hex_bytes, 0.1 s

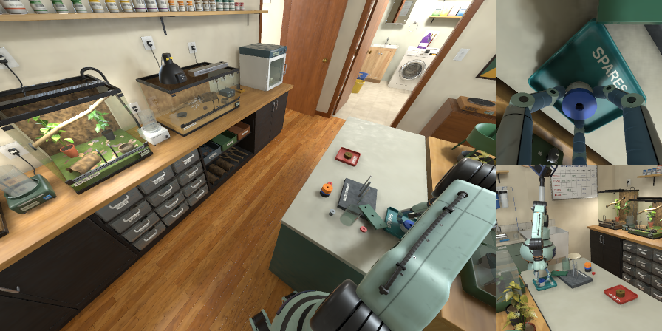R 726 710 351, 0 100 -1, 31 1 95, 48, tips 0 -32 146, 27 16 146, -27 16 146. Base. Camera 739, 0 69 73, 100 0 0

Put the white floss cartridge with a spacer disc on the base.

800800800800800800C8780080080080080080080E800801800800800
